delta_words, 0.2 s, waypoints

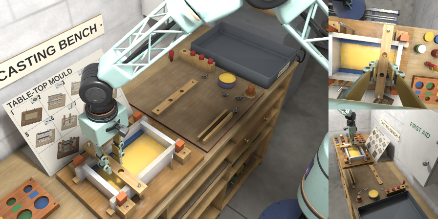R -177 875 644, 0 100 0, -67 0 -74, 34. Camera 996, 0 70 72, 100 0 0

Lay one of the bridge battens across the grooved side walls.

R down 5 tipaway 0 close 6
